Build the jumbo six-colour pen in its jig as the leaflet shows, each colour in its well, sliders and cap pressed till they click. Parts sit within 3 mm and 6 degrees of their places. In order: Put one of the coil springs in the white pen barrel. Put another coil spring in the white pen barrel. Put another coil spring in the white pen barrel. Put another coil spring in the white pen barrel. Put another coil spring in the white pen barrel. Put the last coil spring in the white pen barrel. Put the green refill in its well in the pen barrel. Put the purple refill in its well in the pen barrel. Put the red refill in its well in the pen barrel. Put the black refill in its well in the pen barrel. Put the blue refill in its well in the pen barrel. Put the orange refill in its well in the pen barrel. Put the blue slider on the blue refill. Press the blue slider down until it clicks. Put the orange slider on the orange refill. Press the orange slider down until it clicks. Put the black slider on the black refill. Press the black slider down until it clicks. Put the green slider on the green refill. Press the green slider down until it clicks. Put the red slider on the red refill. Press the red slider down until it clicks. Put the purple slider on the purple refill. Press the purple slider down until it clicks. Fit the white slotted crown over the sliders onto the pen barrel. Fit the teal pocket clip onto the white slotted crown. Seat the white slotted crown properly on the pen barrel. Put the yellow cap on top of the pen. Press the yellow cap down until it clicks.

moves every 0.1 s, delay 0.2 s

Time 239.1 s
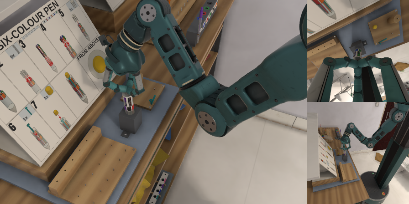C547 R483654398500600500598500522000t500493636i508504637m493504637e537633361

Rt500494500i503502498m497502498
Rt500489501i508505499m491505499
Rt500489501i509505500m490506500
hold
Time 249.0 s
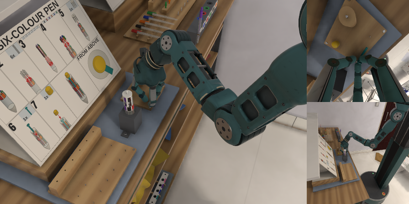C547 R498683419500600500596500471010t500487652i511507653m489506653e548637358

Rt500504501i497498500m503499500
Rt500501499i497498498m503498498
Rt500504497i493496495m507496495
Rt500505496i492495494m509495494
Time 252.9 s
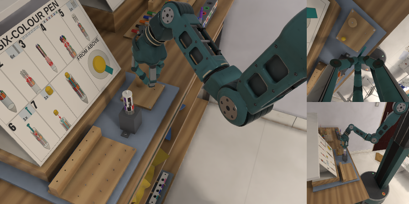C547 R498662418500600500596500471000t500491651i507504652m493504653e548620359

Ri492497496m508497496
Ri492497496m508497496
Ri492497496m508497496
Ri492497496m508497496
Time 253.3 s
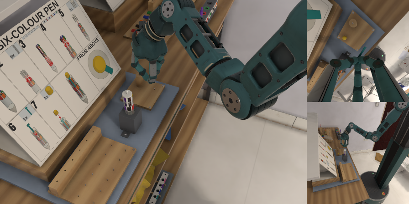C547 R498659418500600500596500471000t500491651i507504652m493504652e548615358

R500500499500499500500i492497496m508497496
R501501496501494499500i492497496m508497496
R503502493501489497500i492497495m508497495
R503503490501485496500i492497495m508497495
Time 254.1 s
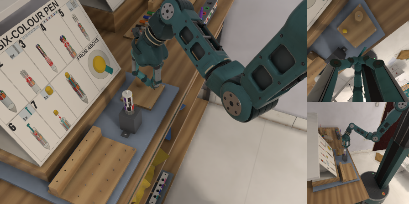C547 R500661413506600503600494499000t500491651i507504652m493504652e548616357

R504504488501482496500i492497496m508497496
R504504489501482496500i492497496m508497496
R503504489501482496500i492497496m508497496
R502504488501481496500i492497496m508497496
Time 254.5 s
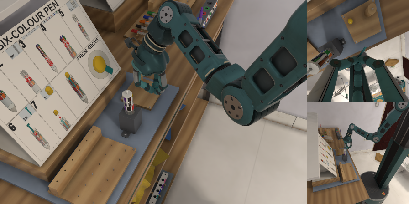C547 R502663408511599508596488526000t500491651i507504652m493504652e549616355

R501504488501481495500i492497496m508497496
R498504490501482495500i492497496m508497496
R494504491501482496500i492497496m508497496
R491504492501482496500i492497496m508497496
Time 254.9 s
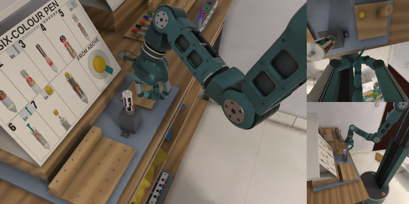C547 R502664404514598513583481552000t500491651i507504652m493504652e548617353

R488504492501482496500i492497496m508497496
R485504493502481496500i492497496m508497496
R483503495502482496500i492497496m508497496
R485503496501486497500i492497496m508497496
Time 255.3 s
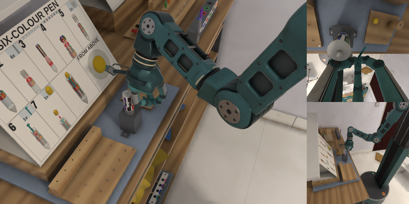C547 R498666401516597519568476570000t500491651i507504652m493504652e545616354

R489502498500490498500i492497496m508497496
R495501499500495499500i492497496m508497496
Ri492497496m508497496
Ri492497496m508497496
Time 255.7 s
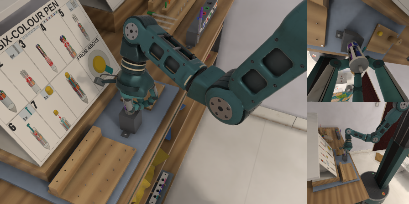C547 R492667399516596524552472581000t500491651i507504652m493504652e540614355

Ri492497496m508497496
Ri492497496m508497496
Ri492497496m508497496
Ri492497496m508497496
Ri492497496m508497496
Ri492497496m508497496
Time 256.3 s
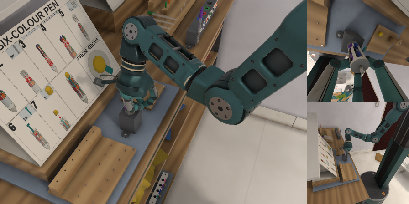C547 R493667399515596524552472581000t500491651i507504652m493504652e540614355

Ri492497496m508497496
R499500500i492497496m508497496
R498501499i492497496m509497496
R497502498i492497496m509497496
R497502498i492497496m509497496
R498502499i491497496m508497496
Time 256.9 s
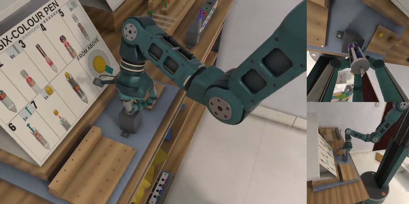C547 R492668399516596523552472581000t500491651i507504652m493504652e540614355

R499503499i491497495m508497495
R500503500i491497495m509497495
Ri491497495m509497495
R500500500i492497496m509497496
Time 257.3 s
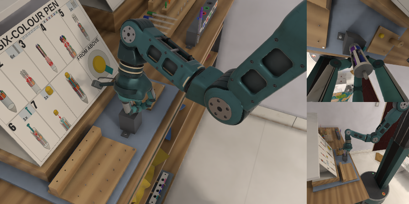C547 R491669398516596524552472581000t500491651i507504652m493504652e540614355

Ri492497496m509497496
Ri492497496m509497496
Ri492497495m509497495
Rt500502500i492497496m509497495
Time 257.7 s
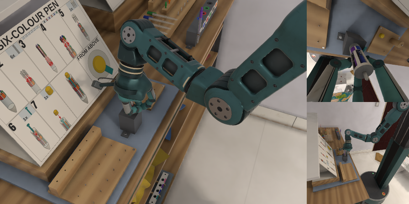C547 R491669398516596524552472581000t500491651i507504652m493504653e540614354

Ri492497496m509497495
Rt500502499i492497496m509497495
Rt500501499i495498497m505498497
Rt500500499i499500500m501500500
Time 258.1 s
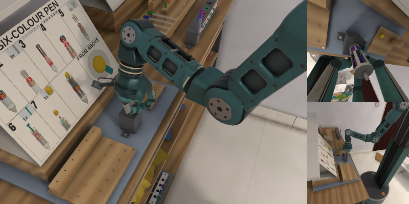C547 R491669398515596524552472581000t500491652i507504652m494504652e540614354

Rt500499500i501500500m499500500
Rt500498500i501501500m499501500
Rt500497500i502501499m498501499
R500501500t500497500i502501499m498501499
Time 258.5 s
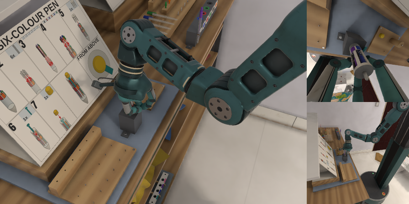C547 R491669398515596524552472581003t500490652i509505653m492505653e540614354

Rt500493501i507504500m491505500
Rm492504500
hold
Rm498501500
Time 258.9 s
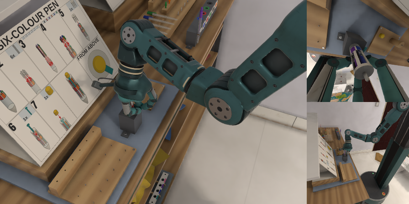C547 R491669398516596524552472581015t500484652i513508652m486508652e540614354

Rt500499500
hold
R500499500
R500496500
R500494500
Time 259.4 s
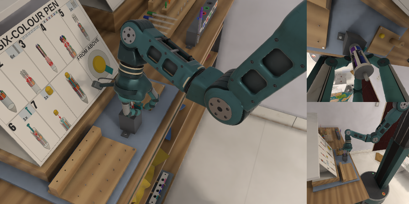C547 R491669398516596524552472581020t500482652i516509652m484509652e540614354

R500493501
R501492501
R503491501
R505490501500503501500
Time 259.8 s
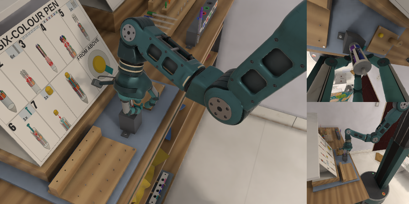C547 R491667399515596524552472581020t500482653i516509652m484509652e540614355

R508490500499510502500
R510491498498515504500
R510491498498518505500
R510490498498518505500
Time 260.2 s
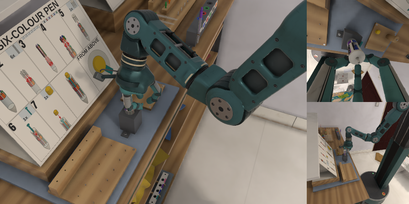C547 R494663399515596522557473577020t500482653i516509652m484509652e541615354

R511490499497518504500
R510490500497519504500
R511490501498519505500
R511489501498518505500
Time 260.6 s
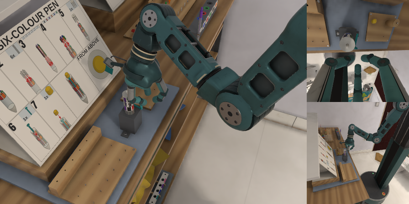C547 R498659398513598514577481560020t500482653i516509652m484509652e546616353

R511489501498518504500
R510489502498518504500
R511489502498518505500
R511490502498519505500
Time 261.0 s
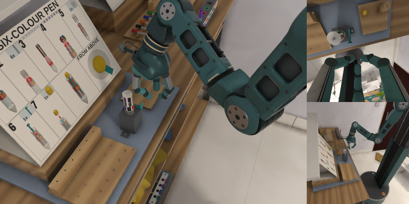C547 R503653398509599507594489533020t500482653i516509652m484509652e551618350

R511490503498519504500
R510490503498517504500
R509491502499514504500
R506494501499510502500
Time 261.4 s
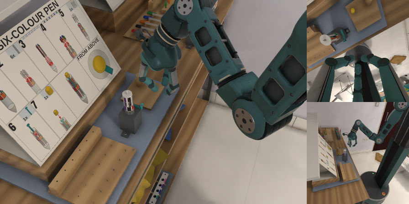C547 R508649399503600502600497507020t500482653i516509652m484509652e555619348

R503497501499505501500
R501499501500502500500
R500500500
hold
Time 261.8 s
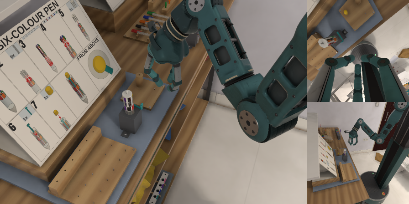C547 R510647400500600500600500494020t500482653i516509652m484509652e556619347

hold
hold
R500504500e500503500
R500511500e500510500
R500519500e500518500
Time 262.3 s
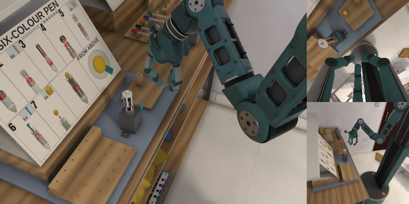C547 R510647400500600501600500494020t500482653i516509652m484509652e556619347

R500524500e500522499
R500526500e501522499
R500524500e501521499
R500521500e500521500
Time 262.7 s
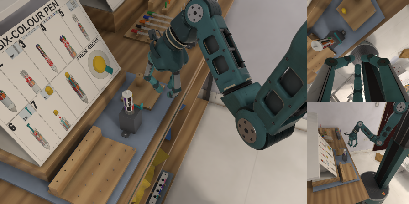C547 R510656400500600500600500494020t500482653i516509652m484509652e556628346

R500518500e499521501
R500513500e498520503
hold
hold
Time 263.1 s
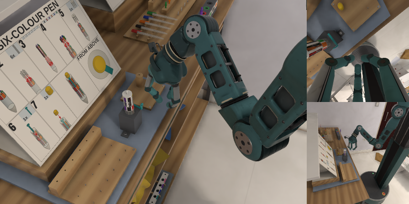C547 R510664400500600500600500494020t500482653i516509652m484509652e556635346

hold
hold
R500501500
R500501500500500501500
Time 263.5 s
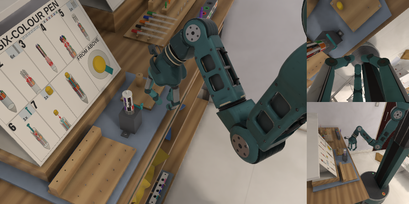C547 R510665400500600501600500494020t500482653i516509652m484509652e556638347

R499501499502501505500
R499500497504502509500
R499500495505503513500
R498501495506504516500
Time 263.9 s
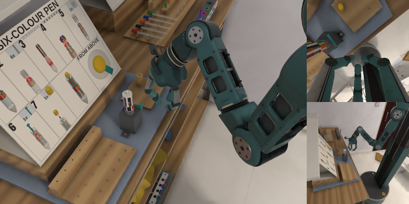C547 R509665399493600503599507492020t500482653i516509652m484509652e558638344

R498502495507505517500
R498502495507505517500
R498501495507504517500
R498502495507504517500
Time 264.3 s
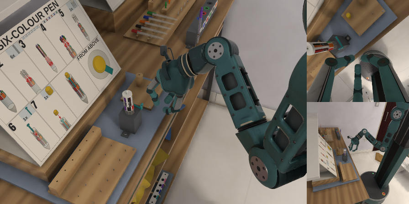C547 R508666397470594513594532488020t500482653i516509652m484509652e565639330

R497503494506504517500
R497502494506504517500
R497502495507504517500
R498503496507504517500
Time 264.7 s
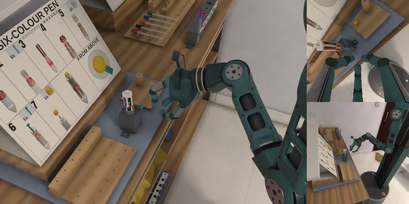C547 R506666396450584522584553487020t500482653i516509652m484509652e568638320

R498504497507505517500
R498504497507505517500
R498504497507504517500
R498503498507504517500
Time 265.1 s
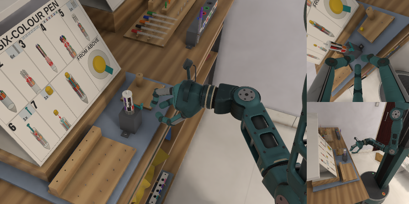C547 R505667394431564535564576488020t500482653i516509652m484509652e569635308

R498503499507504517500
R498504499507504517500
R498504499507504517500
R498503498507504517500
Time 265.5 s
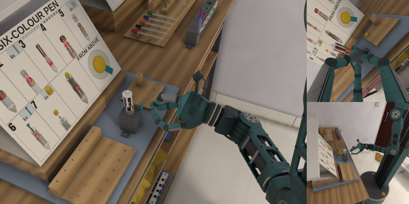C547 R504668394421544544545589492020t500482653i516509652m484509652e569635306

R497503498507505517500
R498503499506505516500
R498503500505504513500
R499503500504503510500
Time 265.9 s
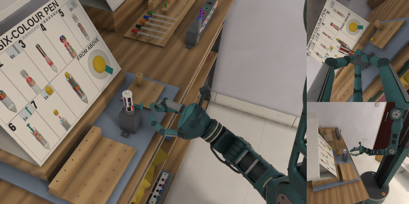C547 R502669393417518552521598499020t500482653i516509652m484509652e570636311

R499502500503501506500
R500500500501500502500
hold
hold
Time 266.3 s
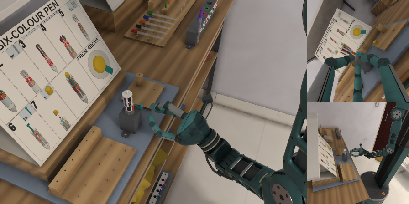C547 R502669393417505555508600503020t500482653i516509652m484509652e570638318

Rt500499500i501500500m499501500
Rt500489504i510506504m490506504
Rt500467506i529517506m471517506
Rt500450503i546527503m454527503
Rt500446497i547527497m452527497
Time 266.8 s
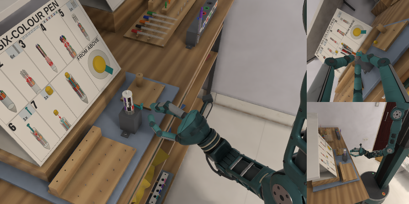C547 R502669393417505555508600503031t500476655i520512654m480512654e570638318

Rt500464494i533519494
Rt500481495
hold
hold
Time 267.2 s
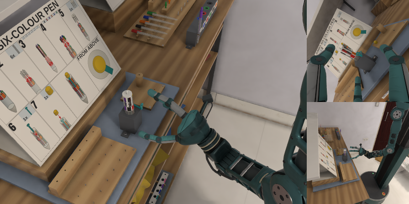C547 R502669393417505555508600503144t500419654i569540654m431540654e570638318

hold
Rt500508500i498499500m502499500
Rt500514500i493496500m507496500
Ri490494500m509495500
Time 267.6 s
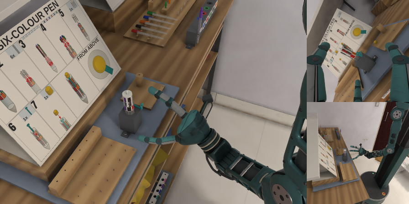C547 R502669393417505555508600503148t500415653i572542653m428542653e570638318

Rt500509499i491495499m509495499
Rt500505499i491495499m508495499
Rt500504500i491495500m509495500
Rt500504500i496498500m508495500
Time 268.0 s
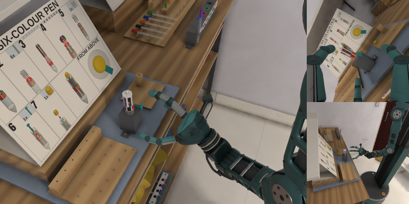C547 R502669393417505555508600503128t500429653i563536653m437537653e570638318

Rt500506500i496497500m504498500
Rt500504500i499500500m499500500
Rt500500501i493496500m505497500
Rt500498500i498499500m502499500
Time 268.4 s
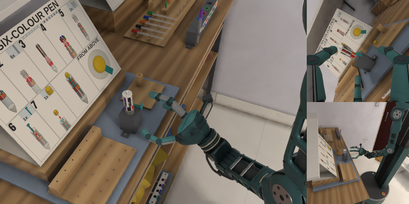C547 R502669393417505555508600503111t500435652i556532653m446531653e570638318

Rt500499500m501500500
Rt500508500i493496500m507496500
Rt500503500i501500500m499500500
Rt500504500i496498500m504498500
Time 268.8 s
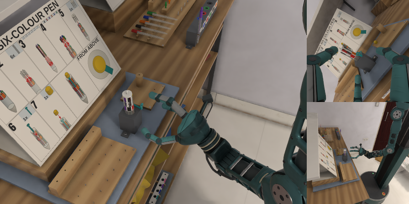C547 R502669393417505555508600503107t500436653i552530653m447530653e570638318

Rt500507500i490494500m509495500
Rt500504500i494497500m505497500
Rt500508500i492495500m508495500
Rt500509500i491495494m509495495
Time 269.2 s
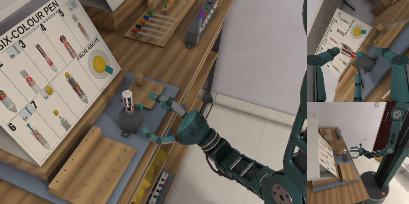C547 R502669393417505555508600503091t500443653i545526653m454526653e570638318

Rt500510500i490494492m510494493
Rt500511494i496498497m504498498
Rt500507495i498499498m503498497
Rt500505500i493496496m507496496
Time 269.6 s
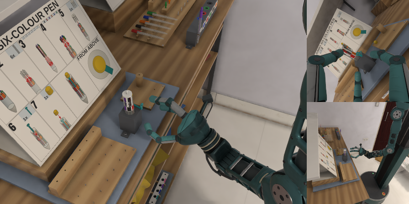C547 R502669393417505555508600503071t500452653i535520648m463521649e570638318

Rt500501498i498499497m503499496
Rt500502499i499499500m501499500
Rt500507496i496498500m504498500
R499500500t500502496i499499495m501499495
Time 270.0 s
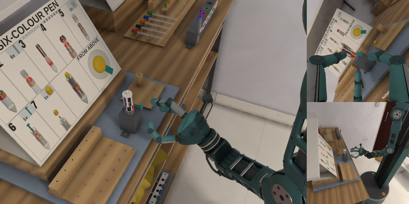C547 R502669393417505555508600503057t500460650i530517644m469518645e570638318

R498500501t500505492i494497491m506496491
R497500502t500509490i494497492m506497492
R496501503500501500500i492496496m508496496
R495501503t500507496i492495499m508496498
